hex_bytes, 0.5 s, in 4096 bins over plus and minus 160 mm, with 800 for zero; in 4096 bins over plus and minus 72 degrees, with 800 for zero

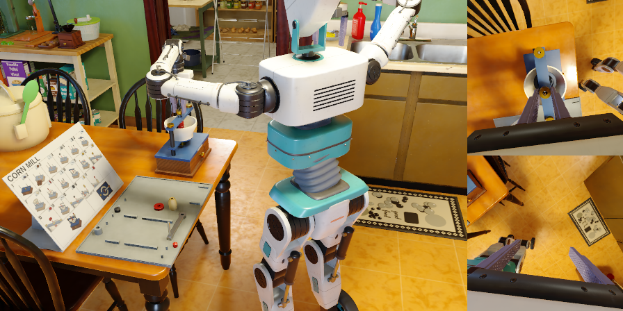R 383 517 1841, 0 100 0, 86 0 51, 128. L -242 721 1683, 0 100 0, 96 0 -28, 29. Base. Camera 1732, -1 49 87, 100 3 0

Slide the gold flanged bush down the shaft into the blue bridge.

80080080080080080000080380C88F800800800FFF800800800
